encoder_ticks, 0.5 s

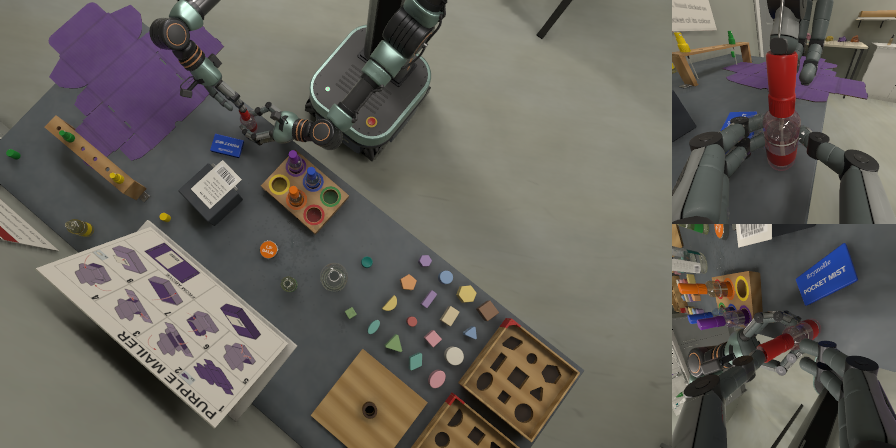R joints 35 -4 62 35 -95 95, 595 -56 125, -1 62 -78, 2 -78 -62, 38, tips 0 -30 146, 12 25 146, -12 25 147. L joints 23 -6 48 73 -61 -14, 591 -23 55, 34 -89 -32, -94 -34 -3, 31, tips 0 22 143, 12 -27 147, -12 -26 147. Torso joints 843. Base. Camera 838 471 1303, -13 -10 -99, -62 78 0
2448,2000,2754,2449,966,3129,38,0,-30,146,12,25,146,-12,25,147,2308,1985,2598,2880,1349,1892,31,0,22,143,12,-27,147,-12,-26,147,843,0,0,2048

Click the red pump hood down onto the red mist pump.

2454,2006,2703,2447,998,3105,29,0,-21,145,12,25,146,-12,25,147,2315,1985,2586,2883,1350,1888,16,0,-6,131,12,-1,137,-12,0,137,843,0,0,2048
